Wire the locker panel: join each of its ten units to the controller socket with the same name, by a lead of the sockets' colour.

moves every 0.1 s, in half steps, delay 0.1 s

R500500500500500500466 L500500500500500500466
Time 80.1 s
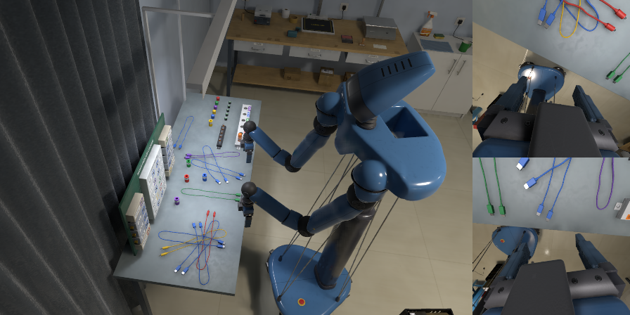C545 R534879630500600500485500599094e595846586 L531879516500600500485500599094e599841481

R498494492501500504500 L502496493501500502500
R492484481500500508500 L502490480504502505500
R485468458501500516500 L504480457507502508500
R478448435502502527500 L506468431510502514500
R473434416500502534500 L509460412510504520500
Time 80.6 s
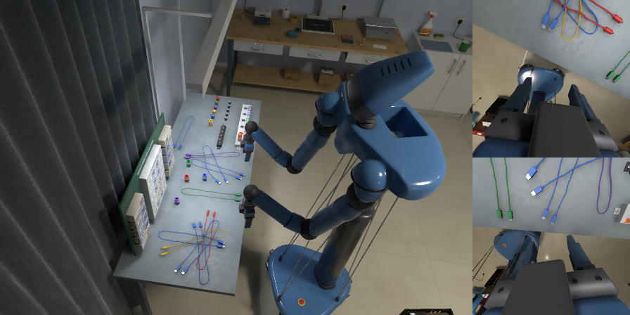C545 R531874624491600501485498599060e598847584 L531876510495600504486496599068e602843478

R467426405499500538500 L512456400509504522500
R464422402496498543500 L513452398507502523500
R464422402494498543500 L511452398504500522500
R464422402492498542500 L511452397501500523500
R465422404489498541500 L508452395497498526500
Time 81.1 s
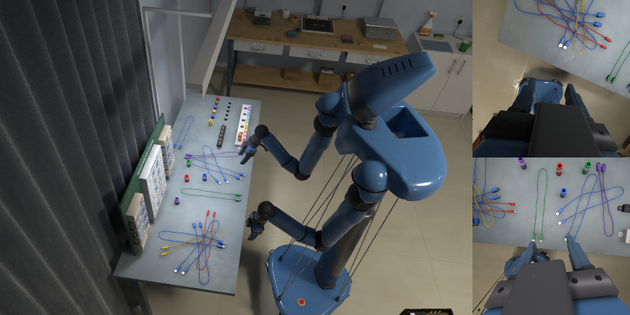C545 R521851595451587498486494599060e608849573 L534862479472595511490485598060e618848465

R470430415488496537500 L508452395495498526500
R476442428488496531500 L508452393494496527500
R482458447490498522500 L509452393492494528500
R488474468492498515500 L509452393490494528500
R493486485 L508452393485492527500
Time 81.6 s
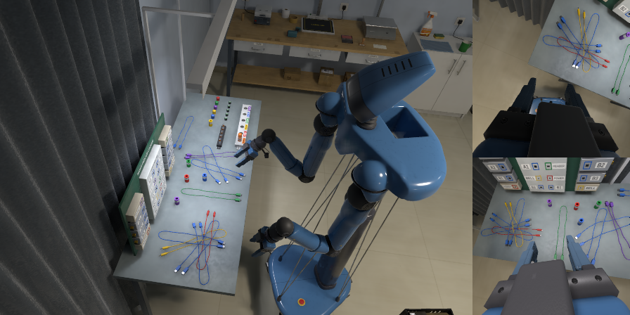C545 R515838579432573491485499599060e612850571 L537850453450587506491488599060e626849462

R496494495499498502500 L506450396483492528500
L507456406484492524500
L505464421485492519500
L504474443488494516500
L504484463493496511500
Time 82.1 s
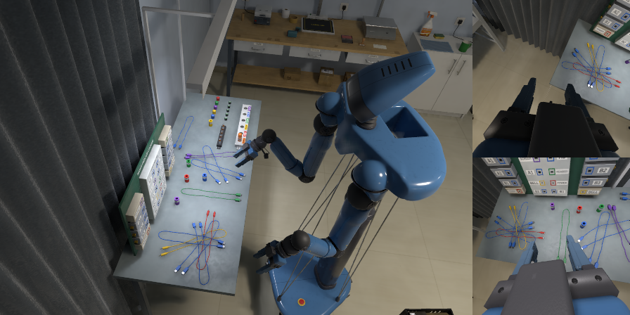C545 R515837577430571489484500599060e612850571 L538838428432573492486498599060e629850461

L502490480
hold
hold
hold
hold
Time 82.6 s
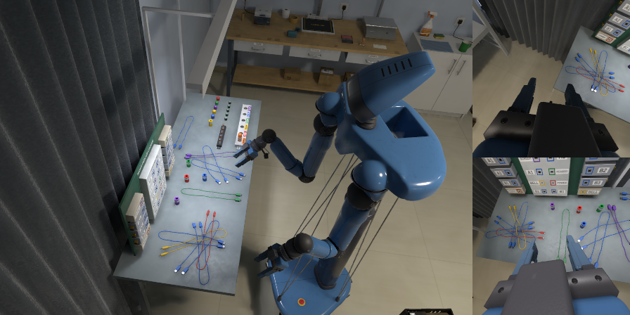C545 R515837577430571489484500599060e612850571 L539837424430571489485500599060e630850460

hold
B504501500
B510503499
B517505499
B523506499
B529508499
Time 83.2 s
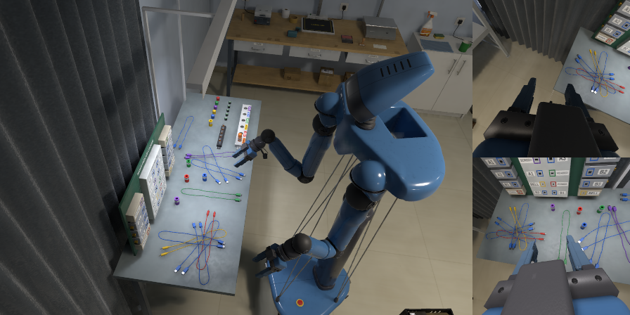C545 R512836576430571489485500599060e609850569 L536836423430571489485500599060e626850459

R495502497 B533509498
B535510497
B536510497
B536510498
B535509498
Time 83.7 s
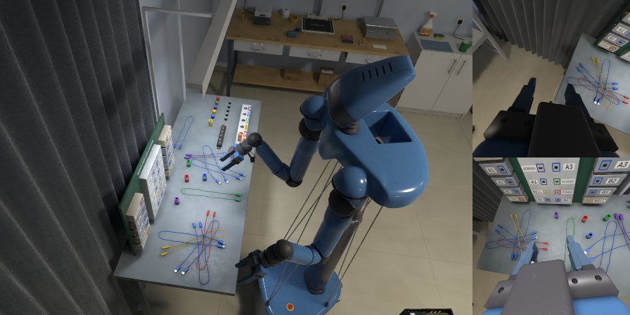C545 R495837569430571490485500599060e592850562 L517837416430571490486500599060e608850451

B533509498
B530508498
B525507499
B519505499
B513503499
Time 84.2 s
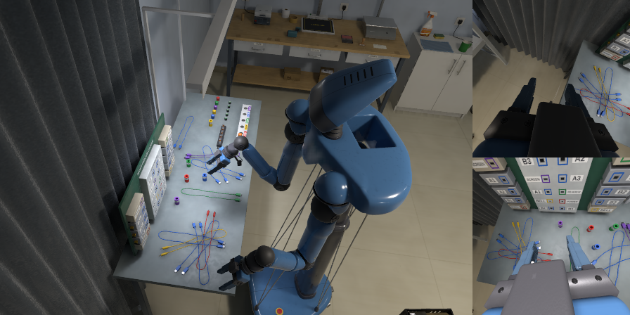C545 R478837563430571490486500599060e576850555 L499837410430571491486500599060e592850444

B506502500
hold
hold
hold
hold
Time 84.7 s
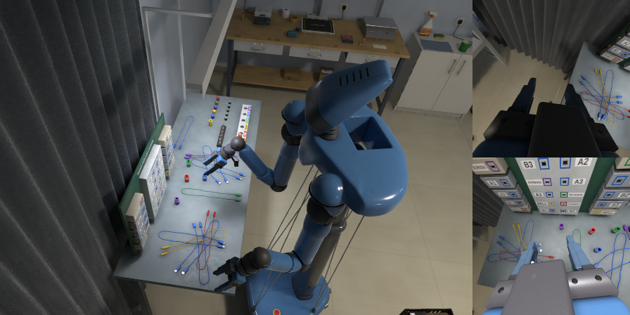C545 R475837562430571490486500599060e573850554 L497837408430571491486500599060e588850443

hold
hold
hold
hold
R502500499500498500469
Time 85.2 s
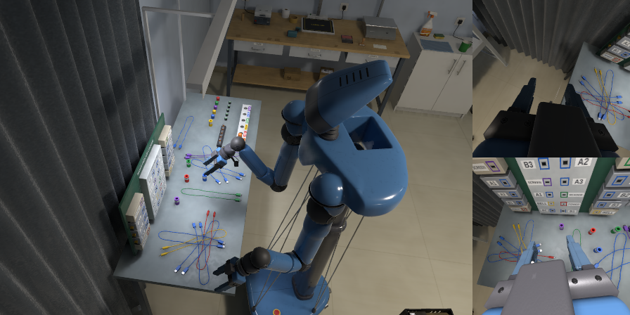C545 R475837562430571490486500599060e573850554 L496837408430571491486500599060e588850443

R502506493501492498500
R503516482505482494500
R506532465510464493500
R510546451514448490500
R514554443513438488500
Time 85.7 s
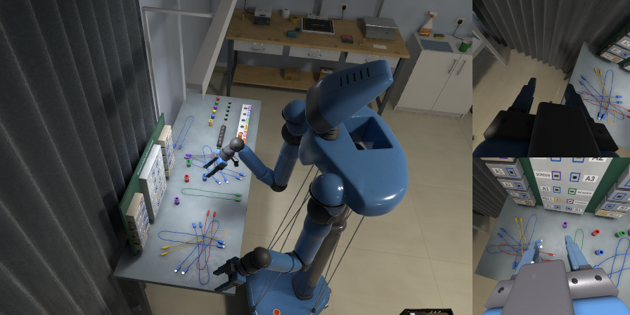C545 R476840558435574483471497596047e573850553 L497837408430571491486500599060e588850443

R515556439512432490500
R517558438508428493500
R517560438507426494500
R518560440505428496500
R518558442501428498500
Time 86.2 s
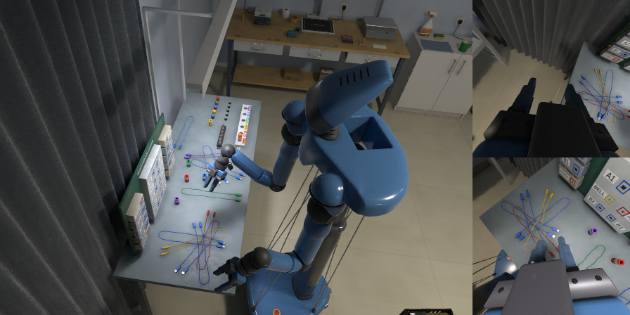C545 R480857541462582457419493558029e570849554 L497837408430571491486500599060e588850443

R520560442498426499500
R521560444496426501500
R521560446494428502500
R521564444492428500500
R519568444490428501500
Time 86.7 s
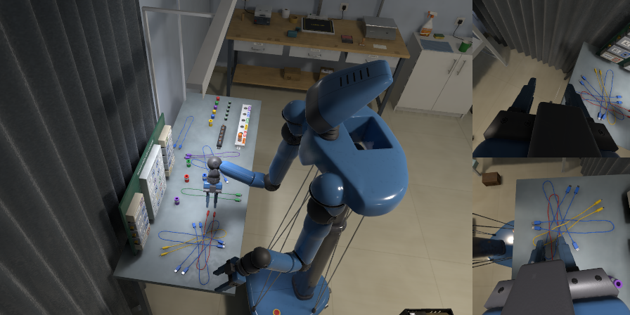C545 R486875523503580440401493486029e560848553 L497837408430571491486500599060e588850443

R519572446490430501500
R519572451491434498500
R520572454492440494500
R521566465497448490500
R522558477501456489500
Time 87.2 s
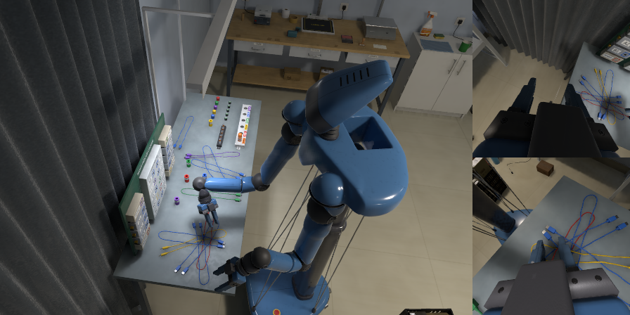C545 R490893510539574446425491435029e547844549 L497837408430571491486500599060e588850443

R521546485503466489500
R516536491505478490500
R511524495505488494500
R506514498504494499500
R502506501502496499500
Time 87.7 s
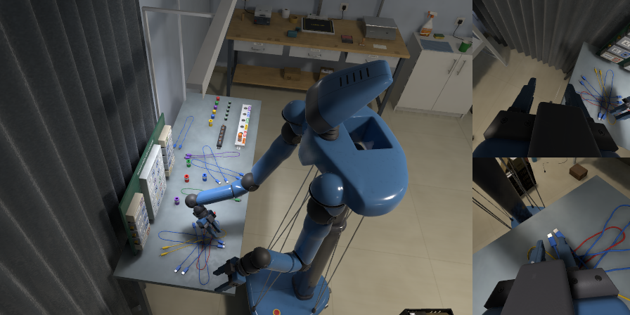C545 R495905506559571461446499416029e535838544 L497837408430571491486500599060e588850443

hold
hold
hold
R508506493500502500500
R517514488500504500500
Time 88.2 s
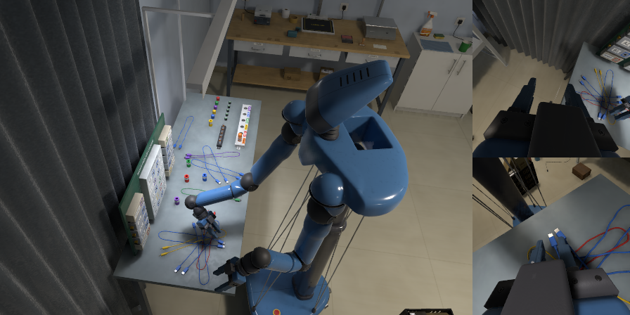C545 R495906506560571463447500415029e534838543 L497837408430571491486500599060e588850443

R519528488500504500500
R517540488499504502500
R510544493499504502500
R506542498
R500530500
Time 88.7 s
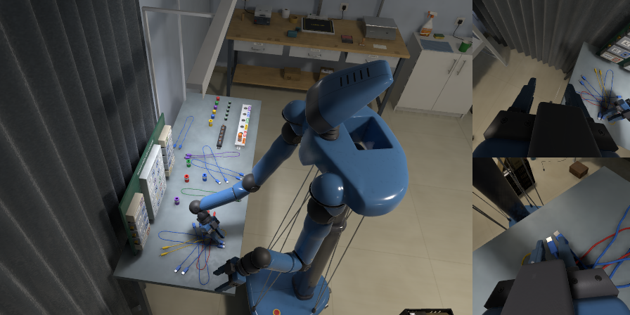C545 R500915503558571460444499417029e536839543 L497837408430571491486500599060e588850443

R500516500
R502516501502500499471
hold
hold
hold
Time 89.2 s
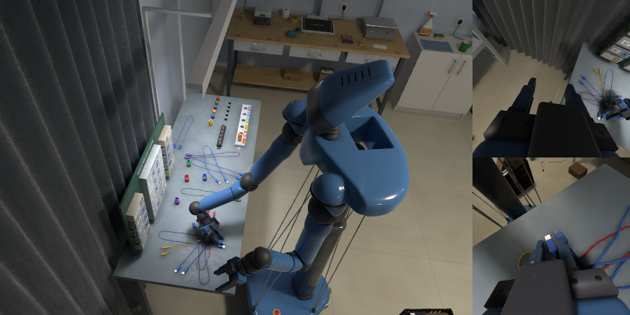C545 R499917503558570459444498417024e532837542 L497837408430571491486500599060e588850443

hold
R508508500
hold
hold
hold
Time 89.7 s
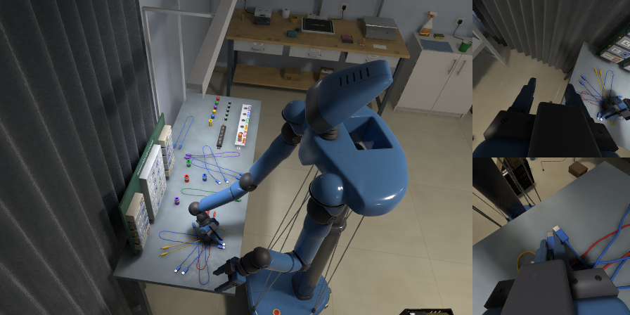C545 R499918503558570460444499417015e532837542 L497837408430571491486500599060e588850443

hold
hold
R504496499499504496500
R499480498496510493500
R485450500489518491500
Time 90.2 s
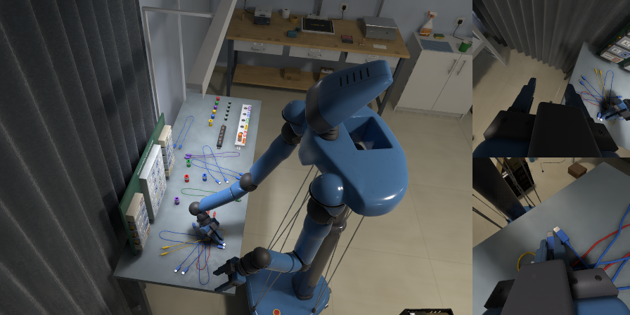C545 R499917503559569458442499418015e533837542 L497837408430571491486500599060e588850443

R474426504482526489500
R458410513480532489500
R443400526481536491500
R431396535482538495500
R427394541485540500500
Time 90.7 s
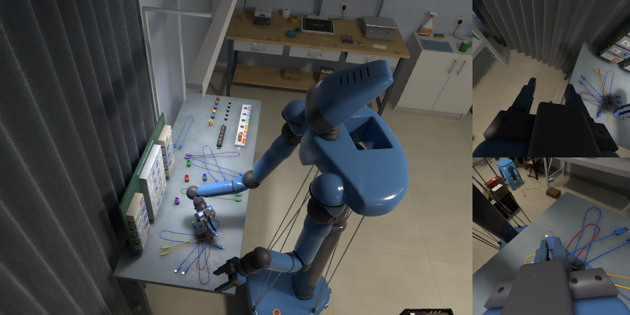C545 R488895507548556433422493438015e536840549 L497837408430571491486500599060e588850443

R427392543487542504500
R431388542487540504500
R443378534486536502500
R457372523485530500500
R474368512484524501500
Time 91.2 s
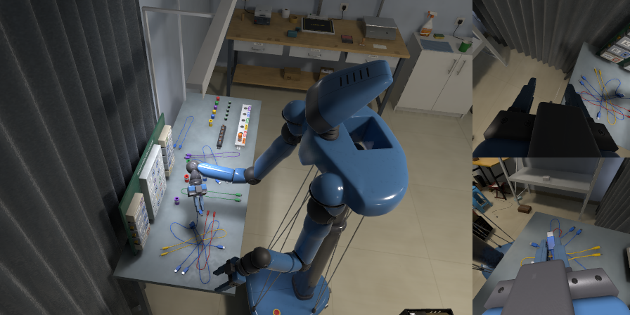C545 R471864517519548414405485471015e539841557 L497837408430571491486500599060e588850443

R490362501483518499500
R505362490482512497500
R518364482484506494500
R529366477484502494500
R536370473486500494500
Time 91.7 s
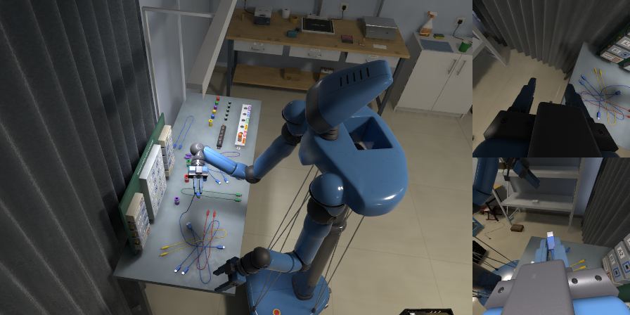C545 R471828516508535407402485486015e538840559 L497837408430571491486500599060e588850443

R541372471490498495500
R545378468492496494500 L501502502502500499472
R547386467492496494500 L501510510508498498500
R547394469494496493500 L502522520519496492500
R547400469494496493500 L503544539535492485500
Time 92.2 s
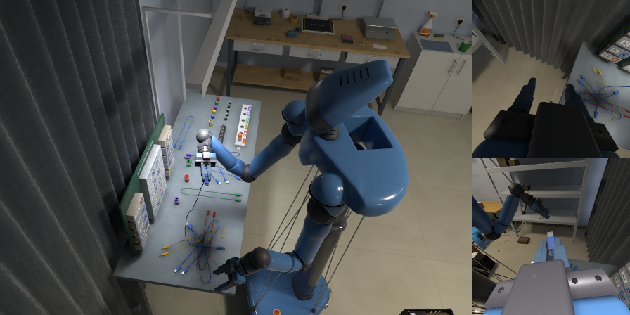C545 R482796508511527404402489485015e532837558 L497838410431572493485496599060e588850443

R543406470494496495500 L505562557550488479500
R539414471494496495500 L508574569558484470500
R540416473494498495500 L510580574562480465500
R536418474494502495500 L508580575561480461500
R533418478494502493500 L510578574558480457500
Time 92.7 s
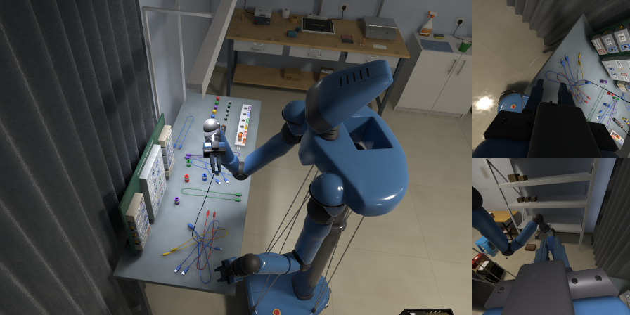C545 R494771500514522404402493484015e522830555 L499857427451584524464456582032e588850443

R528418481494504493500 L510576574555478454500
R524418482492506494500 L509576572555476452500
R518420484490508495500 L509576572552476451500
R514426490490508495500 L509574570550476450500
R510438493490508495500 L508574569547474448500
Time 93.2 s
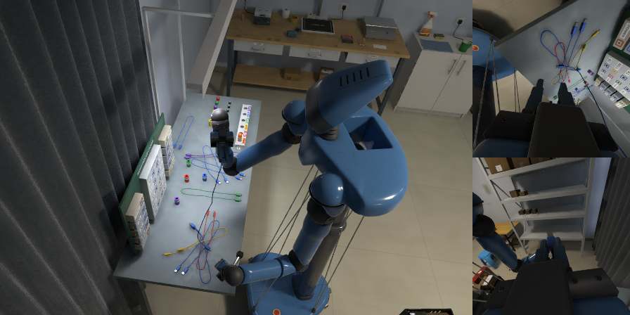C545 R501747494509514401400498490015e508817552 L501881449482576562423450540032e585849442

R505452496493508496500 L506572567545474447500
R504466499495506497500 L504572563540472446500
R502480499 L501570558534470448500
R500496500498502499500 L502562548526474455500
R500508500 L501550537521478465500
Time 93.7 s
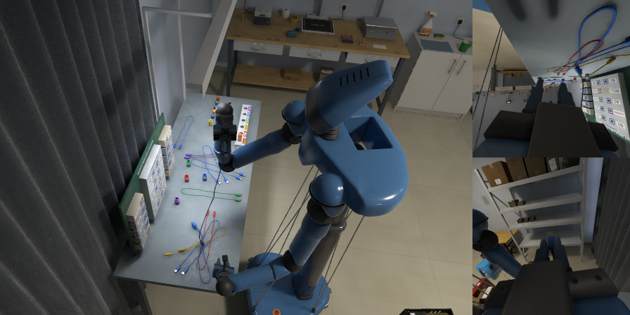C545 R501739494505510401400500495015e505813552 L502900466496555583401487504032e579849441

R500518500 L499534523513484475500
R502524501 L500520513506490486500
R502516501 L499508504502494493500
L501502502499498498500
hold
